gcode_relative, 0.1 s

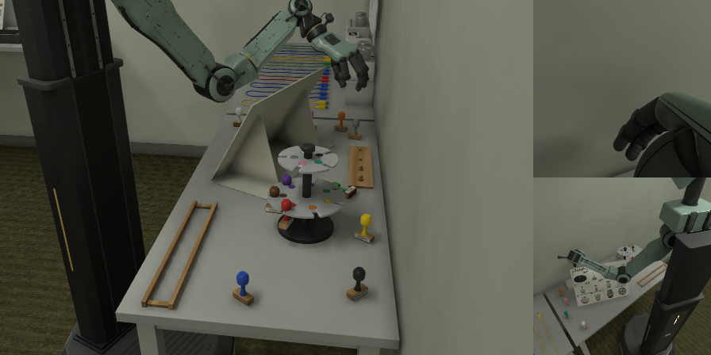R 444 533 239, 26 16 -95, 91 -38 19, 54, tips 19 20 148, 31 93 150, 9 93 150, -13 48 79. Base. Camera 1007 -879 728, -46 75 -47, 86 52 0

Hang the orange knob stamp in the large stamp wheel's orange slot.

G91 G1 X-5.5 Y20.3 Z-2.1 A-0.2 B0.7 C-0.9 S53.7
